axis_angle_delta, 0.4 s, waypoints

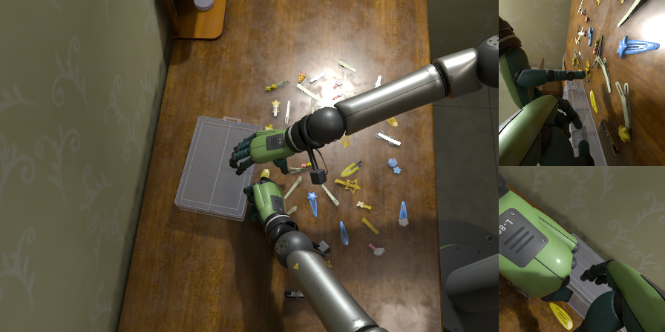R 711 103 811, 15 13 -98, 88 43 20, 96, tips 15 -13 123, 21 97 126, 4 107 125, -12 107 122, -29 105 102. L 702 174 792, 66 7 -75, -24 96 -13, 10, tips 17 -29 106, 17 -63 109, 7 -45 63, -10 -43 56, -22 -42 51. Camera 515 411 1777, 22 -29 -93, -90 -43 -7

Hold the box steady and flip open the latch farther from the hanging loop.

right position: -1.0 -0.8 -2.8; rotation: -0.40 0.91 -0.06 6.6; gripper: 8.5; thumb: 0.0 0.1 0.0; index: 0.0 -0.6 0.1; middle: 0.1 -2.3 0.4; little: 0.0 0.0 0.0
left position: 0.1 0.2 -0.2; rotation: -0.30 0.90 -0.33 0.9; gripper: 0.0; thumb: 0.2 -1.6 -0.7; index: 0.3 1.7 -0.9; middle: 0.0 0.0 0.0; ring: 0.0 0.0 0.0; little: 0.0 0.0 0.0
